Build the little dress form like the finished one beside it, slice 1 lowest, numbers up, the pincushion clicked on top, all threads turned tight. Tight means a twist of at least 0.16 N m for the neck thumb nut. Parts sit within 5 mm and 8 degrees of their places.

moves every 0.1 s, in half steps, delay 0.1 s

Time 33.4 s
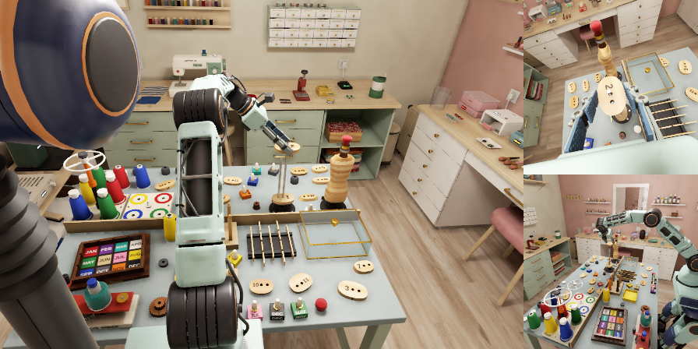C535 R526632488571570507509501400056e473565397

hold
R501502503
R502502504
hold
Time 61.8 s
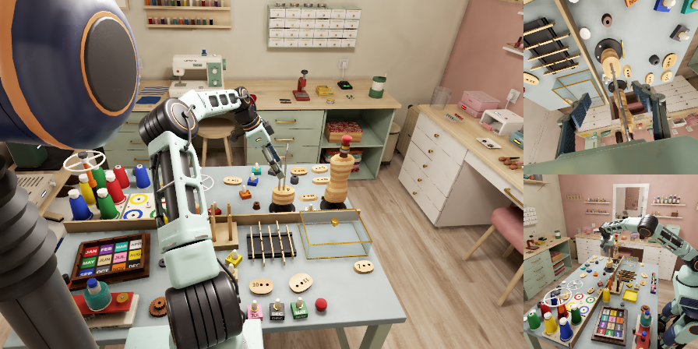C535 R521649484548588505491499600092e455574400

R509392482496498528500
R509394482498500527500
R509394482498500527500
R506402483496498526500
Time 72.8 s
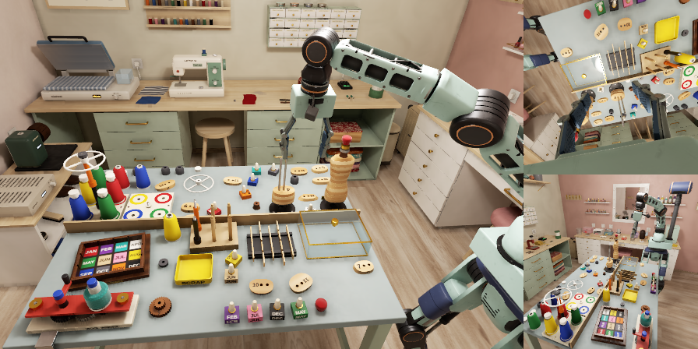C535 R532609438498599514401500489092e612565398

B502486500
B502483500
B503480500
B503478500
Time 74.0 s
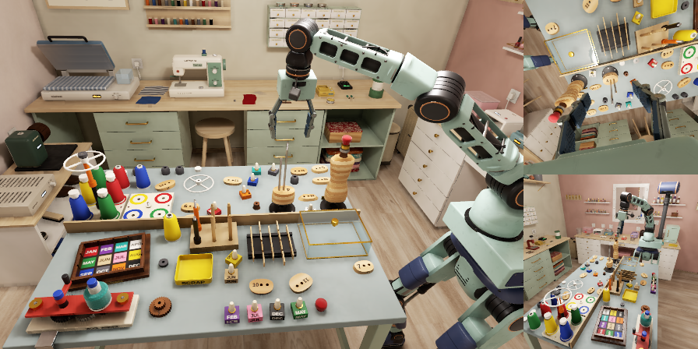C535 R525609468498599514401500489092e605566429

B505462500
B506462500
B506461501
B505462501
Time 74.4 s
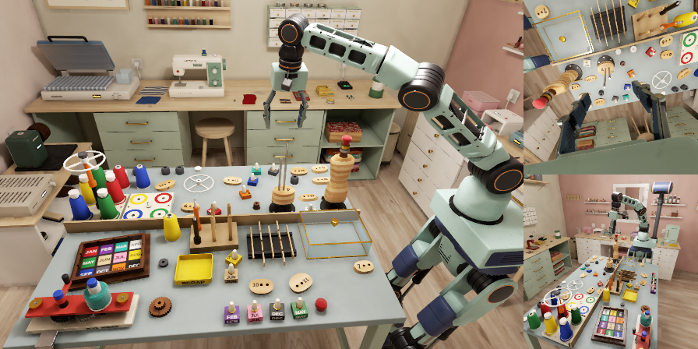C535 R521609485498599514401500489092e601565445

B505462500
B505463500
B505464501
B505465501
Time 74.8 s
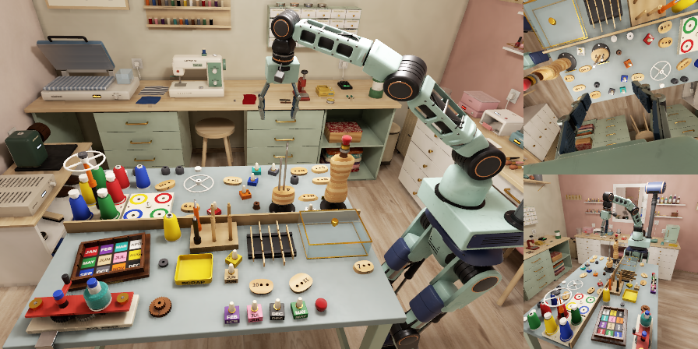C535 R518609501498599514401500489092e598565462

B505467500
B504469500
B504471501
B504474501
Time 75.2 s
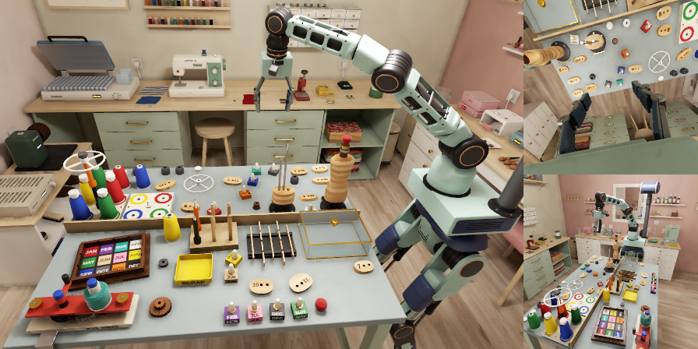C535 R514609516498599514401500488092e594566476

B503476500
B503478500
B502482500
B502486500
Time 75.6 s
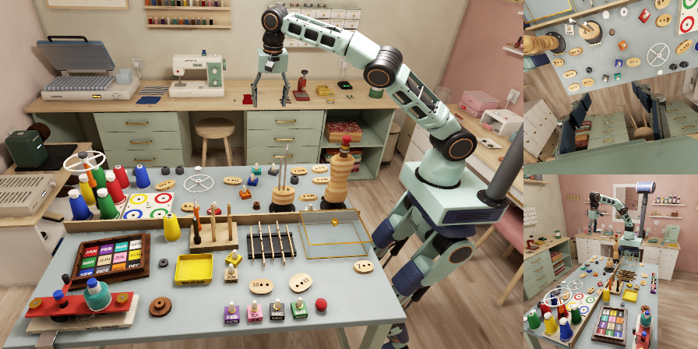C535 R512609526498599514401500488092e592566487

B502488500
B502491500
B501494500
hold
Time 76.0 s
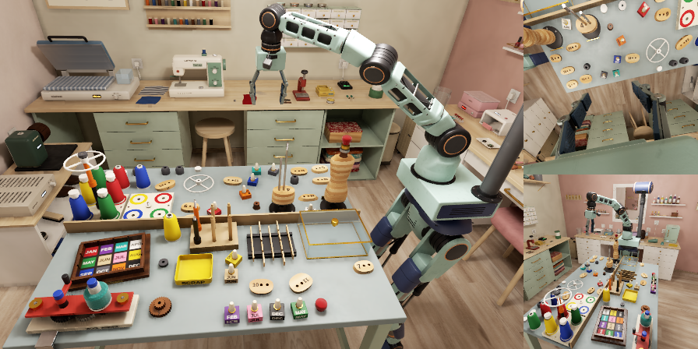C535 R510609531498599514401500488092e590566492

hold
hold
hold
hold
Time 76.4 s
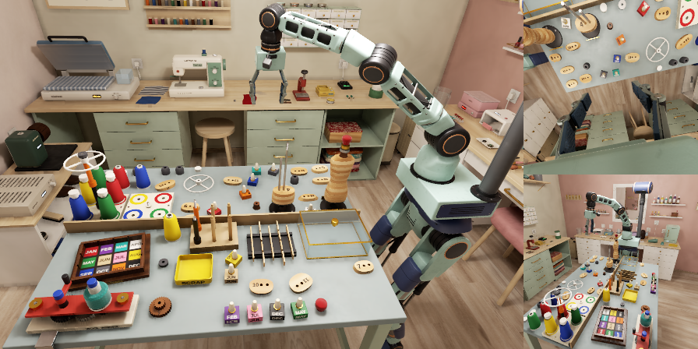C535 R510609532498599514401500488092e590566493

R516520508494498499500
R534544517487498499500
R551562524482498498500
R561574526479496496500
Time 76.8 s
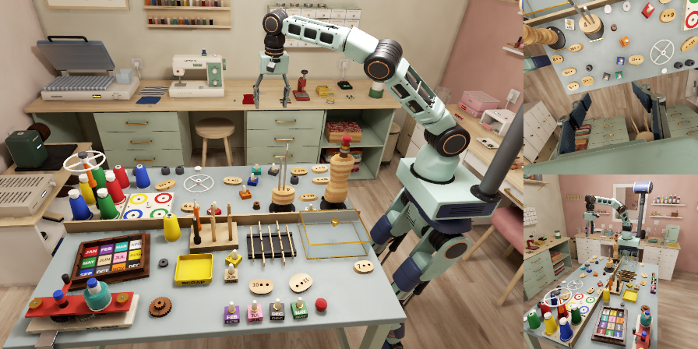C535 R515615534499600508401500487092e593562492

R566582530476496497500
R565578531476496497500
R566578530477496495500
R566582530477496495500
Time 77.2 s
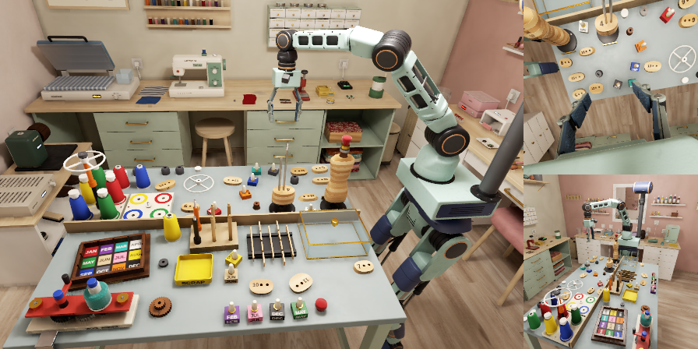C535 R529633541501599490401500484092e599556495

R566580530477496495500
R566580530477496495500
R565580528477496495500
R566580530477496495500
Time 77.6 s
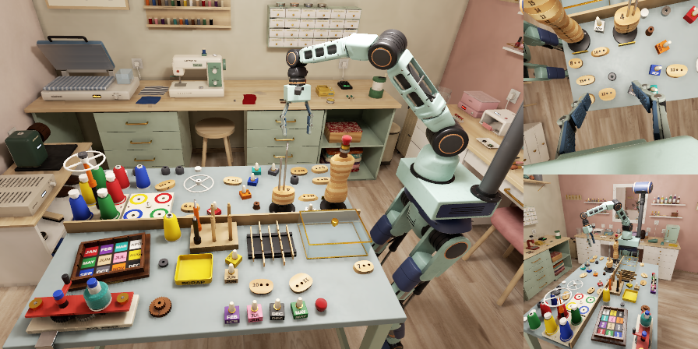C535 R544651547505596473402500481092e599558504

R565578531477496495500
R564578530477496495500e481546557
R565582528477496495500
R565580528478496493500
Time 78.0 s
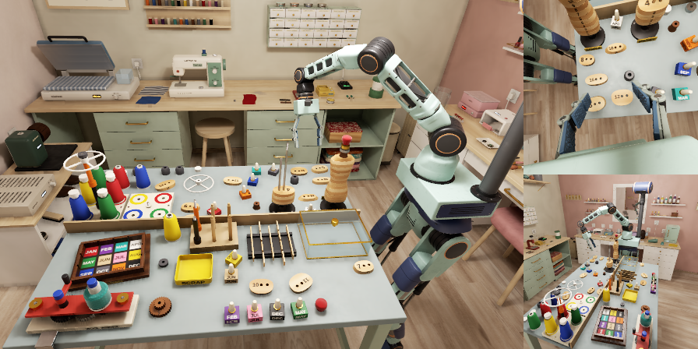C535 R559669554510589456402500478092e596566517

R563576527478496493500
R561574526480498495500
R550562522483498497500
R537542516488498497500
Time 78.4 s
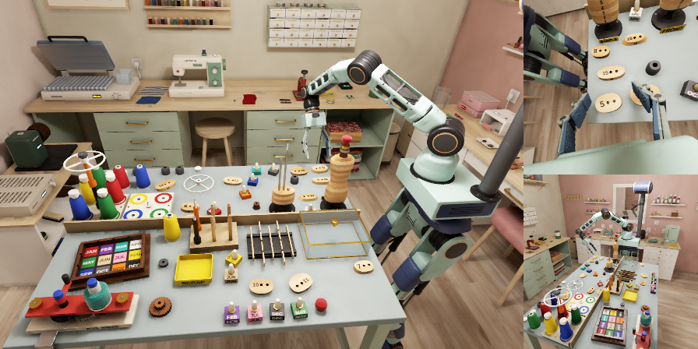C535 R572686560515580442403500476092e594579532

R517522506
hold
R500500500
hold
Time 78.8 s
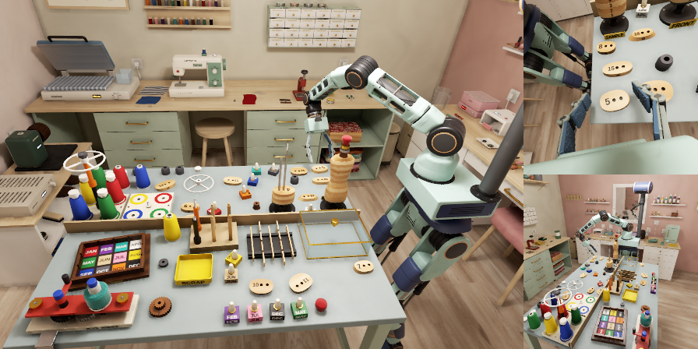C535 R576690561516578439403500475092e594585537

hold
hold
R499516502
R500536504
R501546503
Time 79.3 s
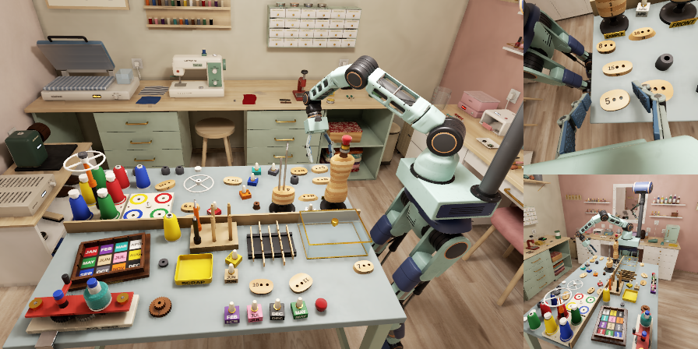C535 R576691561516578440403501475092e594586538

R500542500
R498530499
R500520500
R500510500
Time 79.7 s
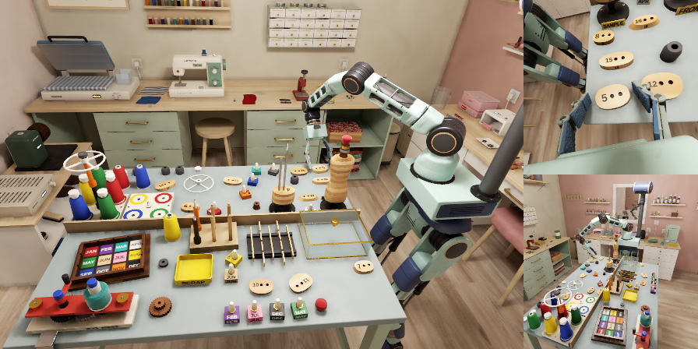C535 R576700561516578439403501475092e593592540

R500504500500498500500
hold
hold
R500500500500500500483
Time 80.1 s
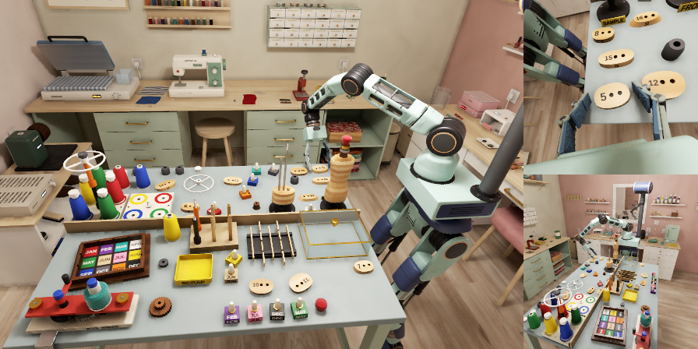C535 R576701561517578439403501474092e592593540

hold
hold
hold
hold
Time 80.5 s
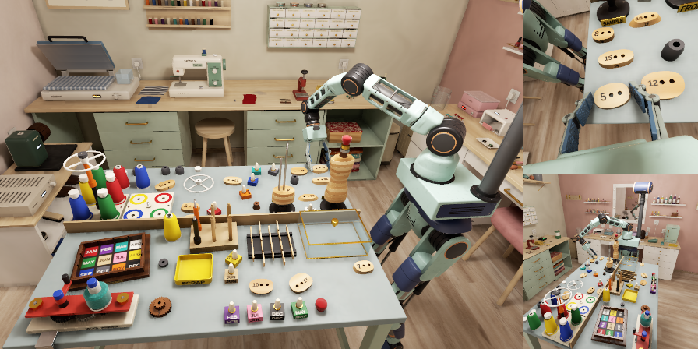C535 R576701561517578439403501474080e592593540

hold
R500496500500500500493
R499474497500500500504
R494448491
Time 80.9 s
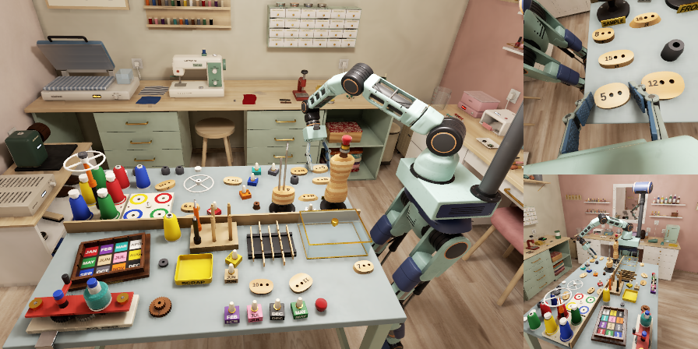C535 R576700561517578439403500474079e592592540

R481428474500502500500
R469420455500504500500e499440452
R460420442500504500500
R460422440499504497500
